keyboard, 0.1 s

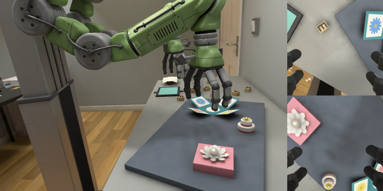R 157 192 509, -1 100 0, -38 0 93, 97, tips 18 -58 147, 18 55 147, -18 55 147, -18 -55 147. L 127 184 868, -1 100 0, 40 0 -92, 106, tips 18 62 148, 18 -60 148, -18 -60 148, -18 60 148. Base. Camera 1166, -3 31 95, 99 11 0

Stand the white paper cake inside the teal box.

R> d8 f2 w1 q4 x14 thumb 0 3 0 index 0 -4 0 middle 0 -4 0 ring 0 4 0 L> d9 f1 w2 q4 z3 thumb 0 -2 0 index 0 -3 0 middle 0 -3 0 ring 0 3 0
